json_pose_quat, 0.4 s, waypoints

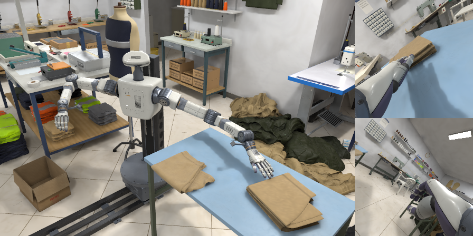R 523 -269 832, 51 43 -74, 57 48 67, 20, tips 15 29 124, 21 64 125, 4 65 125, -13 65 122, -27 67 109. L 359 903 725, 26 16 -95, -64 -71 -30, 30, tips 55 -104 75, 27 -144 97, 4 -154 102, -18 -145 97, -40 -123 85. Base. Camera 1674 1014 1725, -81 -36 -46, -40 92 0
{"right": {"position": [0.523, -0.269, 0.832], "rotation": [0.151, 0.392, 0.847, 0.326], "gripper": 0.020, "thumb": [0.015, 0.029, 0.124], "index": [0.021, 0.064, 0.125], "middle": [0.004, 0.065, 0.125], "ring": [-0.013, 0.065, 0.122], "little": [-0.027, 0.067, 0.109]}, "left": {"position": [0.359, 0.903, 0.725], "rotation": [0.126, -0.919, 0.361, -0.094], "gripper": 0.030, "thumb": [0.055, -0.104, 0.075], "index": [0.027, -0.144, 0.097], "middle": [0.004, -0.154, 0.102], "ring": [-0.018, -0.145, 0.097], "little": [-0.040, -0.123, 0.085]}, "base": [0.000, 0.000, 0.000]}

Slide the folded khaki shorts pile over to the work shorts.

{"right": {"thumb": [0.015, 0.030, 0.124], "middle": [0.004, 0.064, 0.125]}, "left": {"position": [0.366, 0.907, 0.734], "rotation": [0.121, -0.920, 0.362, -0.091], "gripper": 0.028, "thumb": [0.056, -0.103, 0.075], "index": [0.027, -0.144, 0.096], "middle": [0.004, -0.148, 0.107], "ring": [-0.018, -0.144, 0.098]}, "base": [0.000, 0.000, -0.001]}
